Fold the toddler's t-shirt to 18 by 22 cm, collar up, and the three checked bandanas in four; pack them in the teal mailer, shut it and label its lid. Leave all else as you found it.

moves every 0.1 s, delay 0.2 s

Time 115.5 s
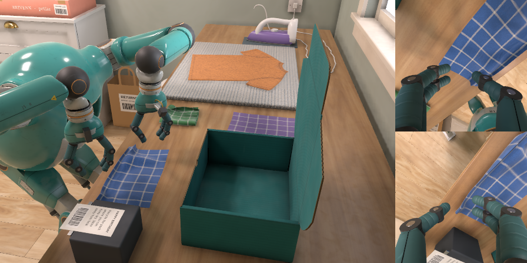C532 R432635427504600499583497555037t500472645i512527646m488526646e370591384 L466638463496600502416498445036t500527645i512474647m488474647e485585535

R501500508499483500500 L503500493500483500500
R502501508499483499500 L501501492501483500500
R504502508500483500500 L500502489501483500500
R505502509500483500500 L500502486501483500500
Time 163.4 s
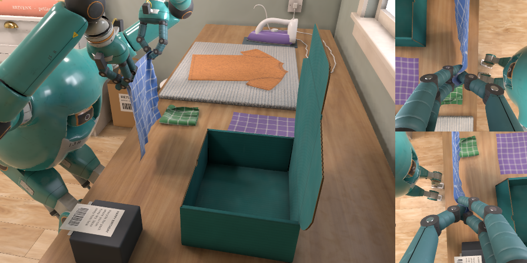C532 R453584443510588546598500478000t500502642i512503646m488492642e396583393 L465586496492593464402500522000t500503644i512497646m488499646e483569581

hold
hold
hold
hold
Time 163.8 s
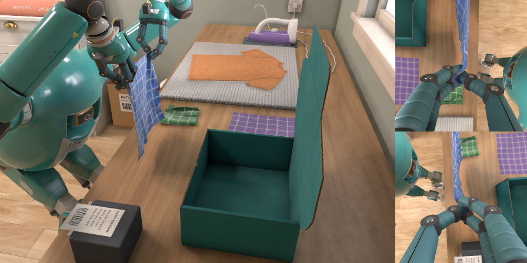C532 R453584443510588546598500478000t500502642i512503646m488492642e396583393 L465586496492593464402500522000t500503644i512497646m488499646e483569581

hold
hold
hold
hold
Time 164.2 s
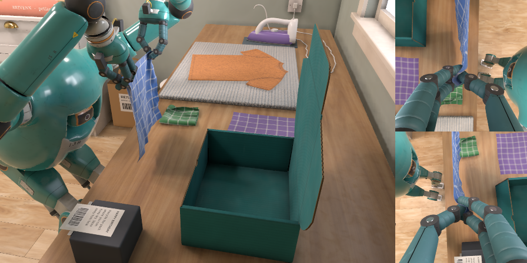C532 R453584443510588546598500478000t500502642i512503646m488492642e396583393 L465586496492593464402500522000t500503644i512497646m488499646e483569581

hold
hold
hold
hold
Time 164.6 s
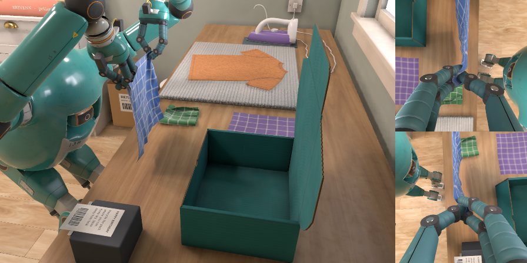C532 R453584443510588546598500478000t500502642i512503646m488492642e396583393 L465586496492593464402500522000t500503644i512497646m488499646e483569581

hold
hold
hold
hold
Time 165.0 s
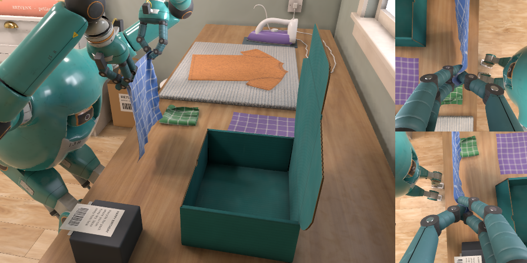C532 R453584443510588546598500478000t500502642i512503646m488492642e396583393 L465586496492593464402500522000t500503644i512497646m488499646e483569581

R496504500 L497504501
R493508500499500500500 L494510502
R493513500498500500500 L493515502
R495516500498500501500e490503495 L495518502
R502519499498500501500 L503520500
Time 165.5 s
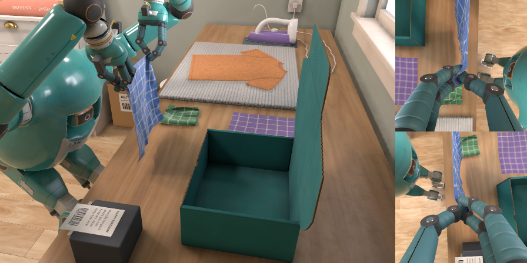C532 R451587443510589545598499478000t500502642i512503646m488492642e394584391 L463589496492593464402500522000t500503644i512497646m488499646e484571582

R510519497 L511520498
R518518495 L519518496t500476483m500519488
R522515494 L523515495
R524512494 L525512495
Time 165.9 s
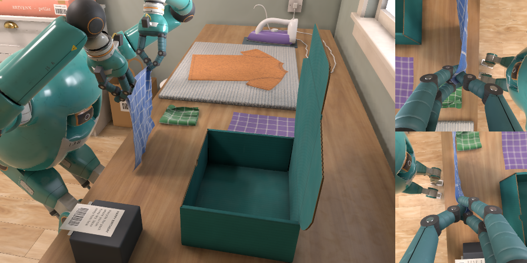C532 R453595443510590543598500478000t500502642i512503646m488492642e394587390 L465598496492593464402500522000t500500643i512497646m488503645e486575584

R525511494 L525510495e503506500
R524511494 L525510495
R523512495 L524512495
R522514495 L522514495
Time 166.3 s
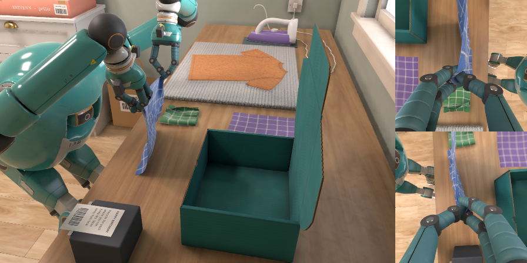C532 R464600440509590543598500478000t500502642i512503646m488492642e400589392 L476603494492593464402500522000t500500643i512497646m488503645e488578583

R521516495 L522516495
R519518495 L521517496
R519519495 L520518496
R519519495 L519519496
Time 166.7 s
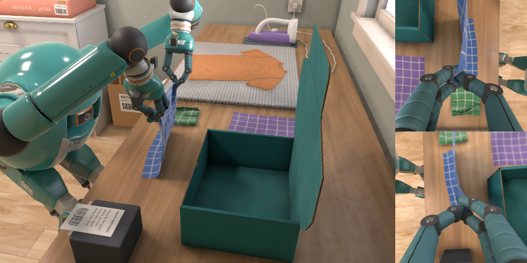C532 R473606438510590543598500478000t500502642i512503646m488492642e406592394 L485609491492593464402500522000t500500643i512497646m488503645e490583582

R518519496 L519520496
R517520496 L519519497
R517520496e508505504 L518519497e502507501
R516519496 L516519496
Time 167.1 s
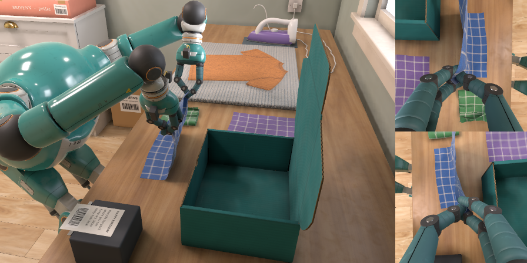C532 R481615436510590543598500478000t500502642i512503646m488492642e411596396 L494618490492593464402500522000t500500643i512497646m488503645e491587581

R514517496 L515517497
R511513497 L511513498
R507509498 L508509499
R503504499 L504505499
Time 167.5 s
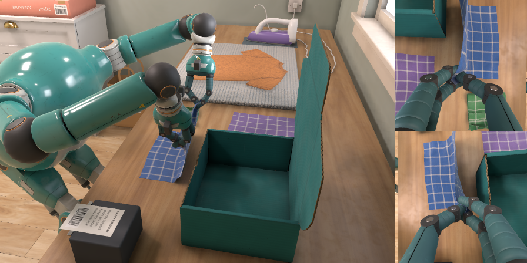C532 R488623435510590543598500478000t500502642i512503646m488492642e414598398 L500626488492593464402500522000t500500643i512497646m488503645e492590581

hold
R500500499
hold
R499500500 L499500501
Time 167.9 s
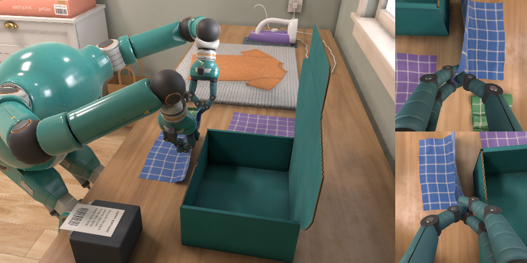C532 R489624434510590543598500478000t500502642i512503646m488492642e414599398 L502628488492593464403500522000t500500643i512497646m488503645e493591580

R497500501499500498500 L496500502499500498500
R494501502499500495500 L491501502498500496500
R490504503499499493500 L486504503498500493500
R486506503498499491500 L482507504498500491500
R484509504497500490500 L480509504498500490500
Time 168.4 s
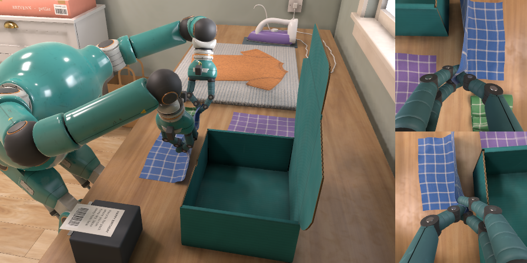C532 R488625435514590542597495478000t500502642i512503646m488492642e410600395 L499628488496593463403505522000t500500643i512497646m488503645e492591584

R484512504497500489500 L481511504498500490500
R484515504497500489500 L482515504498500489500
R484518504497500490500 L483518504498500489500e497497507
R484519503497500491500 L484519504498500490500e498498505
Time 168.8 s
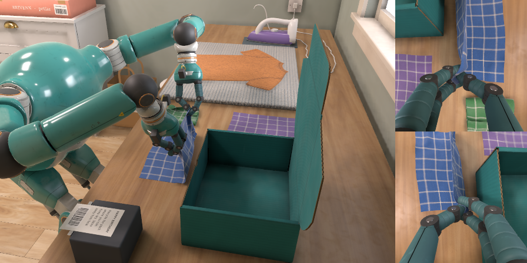C532 R482630437528588538595479479000t500502642i512502646m488492642e397602388 L491632490510591460405520522000t500500643i512497646m488503645e491590588

R485520503497500491500 L485519504498500490500e500502502
R486520503497500490500 L486520504498500490500
R486520502497500491500 L487520504498500491500
R486519502497500492500 L487519504498500491500
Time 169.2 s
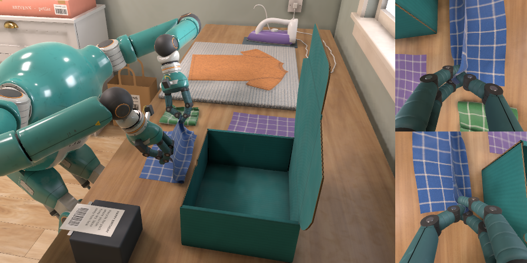C532 R475638438541585533591464480000t500502642i512502646m488492642e385604384 L485640492524587457409536521000t500500643i512497646m488503645e491591589

R488516503497500492500 L488516503498500492500
R490513502498500494500 L491512502499500494500
R493509501499501496500 L494508502499500496500
L496504501
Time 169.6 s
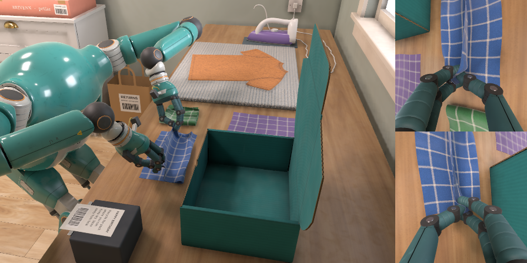C532 R470646439552581529586452481000t500502642i512502646m488492642e376605382 L479648493535582454414547520000t500500643i512497646m488503645e492594586

R499501500 L498502500500500499500
L500500500
hold
hold
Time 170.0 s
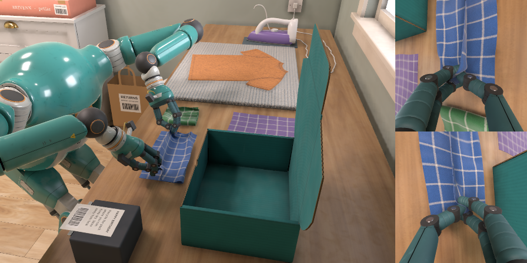C532 R469647439554579528584450481000t500502642i512502646m488492642e375605382 L478650493537580454416550519000t500500643i512497646m488503645e493595585

hold
R498501500 L498500501e502509499
R497501500 L495501501e505523497
R497500500 L492501497501503498500e510548487
R497500501 L492500496e510573480
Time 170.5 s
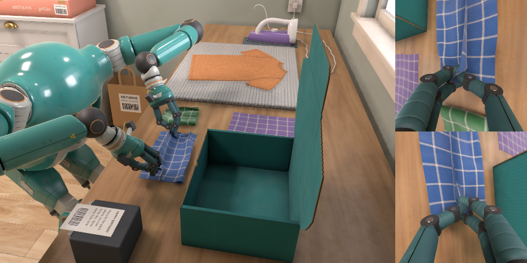C532 R468647439554580528584450481000t500502642i512502646m488492642e374604382 L477649493537580454416550519000t500500643i512497646m488503645e494599585

R497500501 L498501503500499501500e501585481
L503502507499497502500e495562490
L503501505e496526498
hold
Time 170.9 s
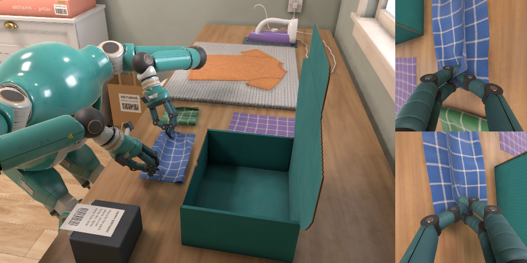C532 R467648440554580528584450481000t500502642i512502646m488492642e373604382 L475650493536581454416550520000t500500643i512497646m488503645e495629578

L500500500
hold
R499500499t500516488i500482489m500492494 L498499499500500499500t500482487i500518489m500513491e498518489
R498499500t500497498i500500497m500510501 L497499500t500501497i500501496m500495498e491544477
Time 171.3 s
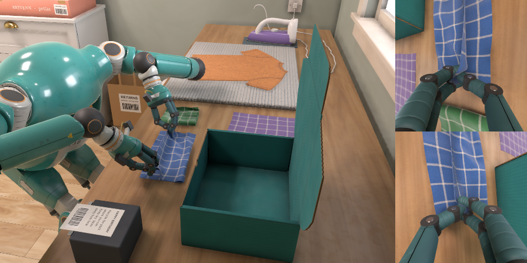C532 R467648440554579528584450481000t500502642i512502646m488492642e373604382 L476650494537581453415550519000t500500643i512497646m488503645e495630578

R496499500t500480503i500516500m500523504 L498501502t500519502i500484500m500480501e488546477
R501501500t500475503i500517500m500529504 L501502501501500500500t500523503i500482501
Rt500470505i500524502m500532505 Lt500529505i500480501m500474504
Rt500477504i500515501m500525505 Lt500533507m500467507
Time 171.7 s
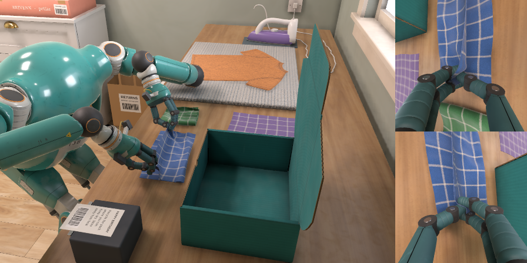C532 R466647440554579528584450481000t500498641i512508645m488497640e373604382 L476648494539580454416552519000t500501639i512489646m488503640e494636574

Rt500493501i500506500m500508501 Lt500536508i500495500m500461508
Rt500501500 Lt500539508i500500501m500455509
Rt500503500i500498500 Lt500511502i500502500m500482502
Lt500494500i500502500m500503500
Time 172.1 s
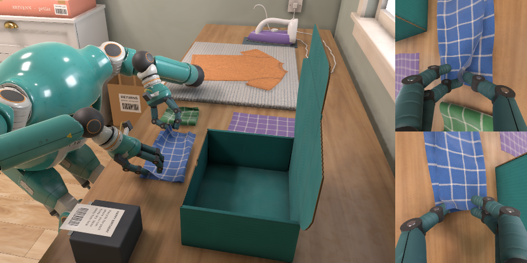C532 R467647440554580528584450481034t500473646i512525646m488524646e373604382 L476648494539580454416552519036t500530645i512475646m488477646e494636574

Lt500490501m500511500
L500501500t500491500m500510500
hold
hold
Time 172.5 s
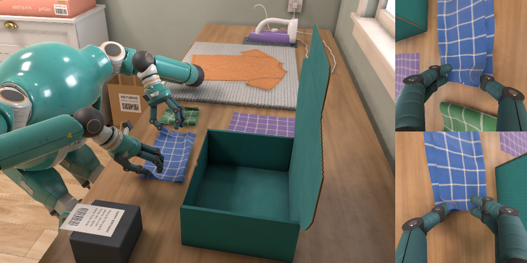C532 R467647440554579528584450481031t500476645i512523646m488523646e373604382 L476648494539580454416552519036t500528646i512477646m488473647e494636574

hold
hold
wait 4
R499500498500500501500 L501499502501500502500
R497500495499500502500 L501498504502500504500e502491508
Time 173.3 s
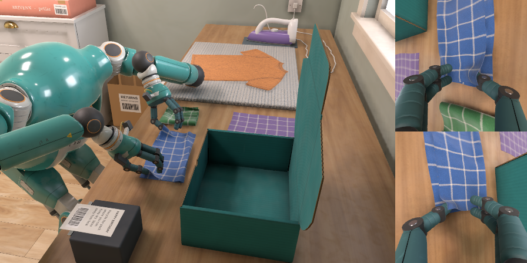C532 R467647440554579528584450481031t500476645i512523646m488523646e373604382 L476648494539580454416552519031t500525646i512477646m488477647e494636574

R496498493499501503500 L502497506503499507500e503483513
R495497491499501504500 L503496508504499509500e503478515
R495497490498501505500 L503495510506499510500e503476515
R494496490498502507500 L503494512507498510500e502475513
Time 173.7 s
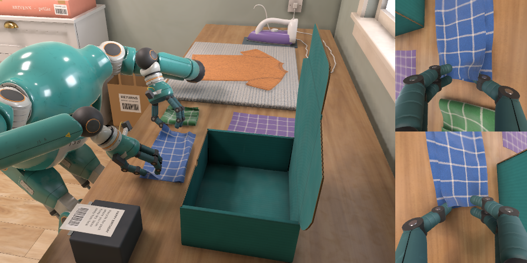C532 R465647437551582527586453481031t500476645i512523646m488523646e372603382 L477647497532585458412543520031t500525646i512477646m488477647e495629579

R494492491498502508500 L503493512508498510500e501474510
R495489493497502509500 L502492512509498509500e501474508
R498485496497502509500 L503488512509498509500e500473507
R501481499496502510500 L505484513508499509500e498472507
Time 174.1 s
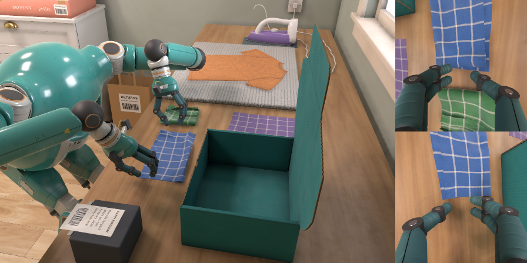C532 R462644433541588523591463480031t500476645i512523646m488523646e374601382 L478645502520593469406527522031t500525646i512477646m488477647e495618583

R503476503496502510500 L508478514508499508500e497469508
R505471506496501510500 L511472515508499507500e495464508
R506473507496501510500 L512471515508499507500
R507479509496502510500 L513474516507500507500
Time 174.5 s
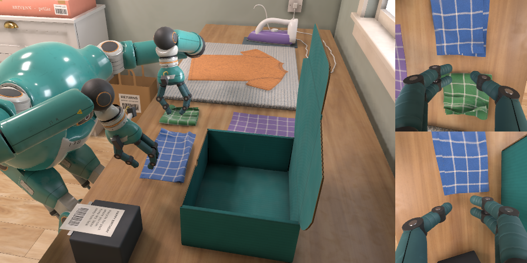C532 R463633434529594517595475479030t500476645i512523646m488523646e386599385 L481635508509598482403513522031t500525646i512477646m488477647e494605587

R507486510497502508500 L514478517505500505500
R506490512498500506500 L514480519503500502500e488471520
R505493514498500504500 L514482520
R506494517498500504500 L514482522501500500500e489484520
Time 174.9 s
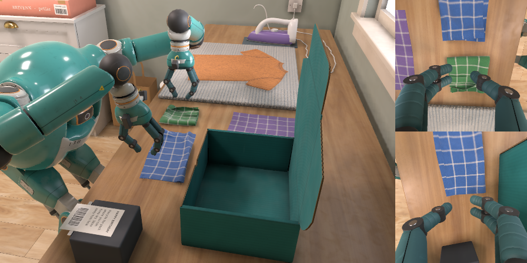C532 R465626438517598512597486478030t500476645i512523646m488523646e399596390 L487626516501599490403504523031t500525646i512477646m488477647e491596591

R508495519498500505500 L515484522502500501500e490487517
R508496520499500505500 L516486523
R507496522499500504500 L517487524502500501500
R508497524498501504500 L517487525e490491515
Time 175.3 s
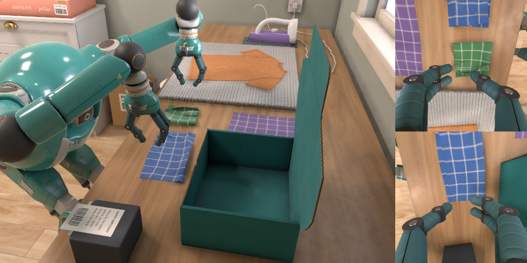C532 R468624446510599510597493479030t500476645i512523646m488523646e409594395 L493618526501600492403502522031t500525646i512477646m488477647e487590599

R508498525498501505500 L517490525502500501500e490492515
R507498523499500504500 L516492523e493498512
R506500518499500503500e514493514 L513495518501500501500e496501507
R504500513500500502500e508492510 L509497513e497500505
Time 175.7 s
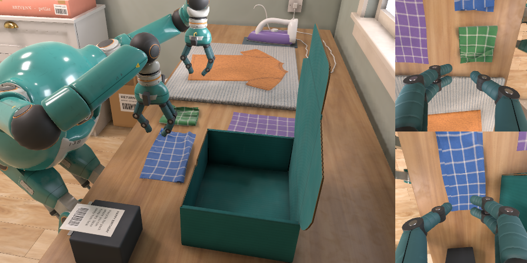C532 R471623456503600507598498478030t500476645i512523646m488523646e418592403 L501614537499600494403501522031t500525646i512477646m488477647e483588605

R502500508500500501500e504495505 L504498507e498500503
Le499499501
R500500500
hold
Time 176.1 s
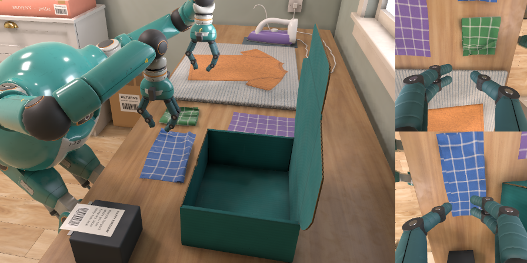C532 R472623460501600507597500478030t500476645i512523646m488523646e421589406 L503613540499600494403500522031t500525646i512477646m488477647e482588607

hold
hold
R502501506t500494500i500506500m500506500
R503503513499500500500
R505505521
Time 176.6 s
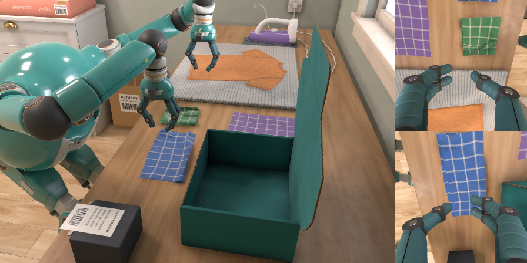C532 R472623461501600507597500478032t500475645i512524646m488524646e421589407 L503613540499600494403500522031t500525646i512477646m488477647e482588607

R506507527498500499500
R507510530498500499500
R507513531498500499500
R507515530498500500500
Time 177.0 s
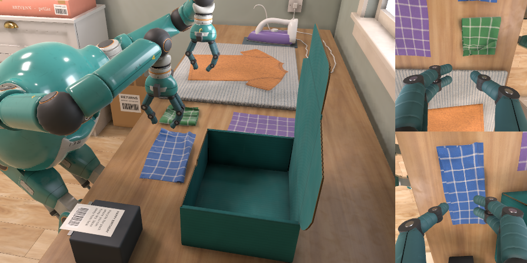C532 R475626472502600504598499478042t500470645i512529646m488529646e428590414 L503613540499600494403500522031t500525646i512477646m488477647e482588607

R507517529498500500500
R507518526498500499500e514503521
R506520525498500499500e512502520
R505522524
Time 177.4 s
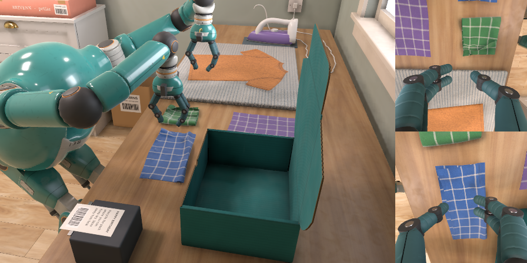C532 R478633484502600500597498478042t500470645i512529646m488529646e435591423 L503613540499600494403500522031t500525646i512477646m488477647e482588607

R505525522
R504527516
R502526510
R501521505 L500500500
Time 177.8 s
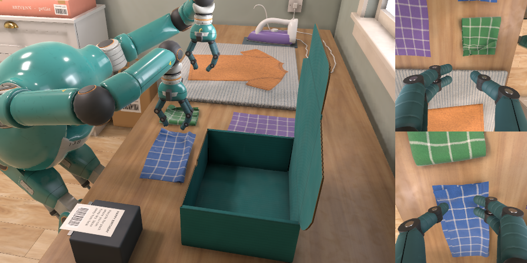C532 R480644493503600499597497478042t500470645i512529646m488529646e439596430 L503613540499600494403500522031t500525646i512477646m488477647e482588607

R500515502
R500508500
hold
hold
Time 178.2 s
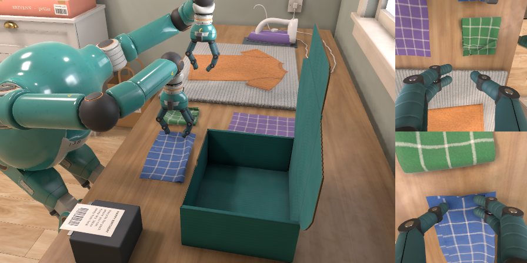C532 R481651494503600500597497478042t500470645i512529646m488529646e440599431 L503613540499600494403500522031t500525646i512477646m488477647e482588607

Rt500504500i500495500m500496500
hold
Rt500505500i500495500m500496500
Rt500504500i500495500m500496500
Rt500504500i500495500m500496500
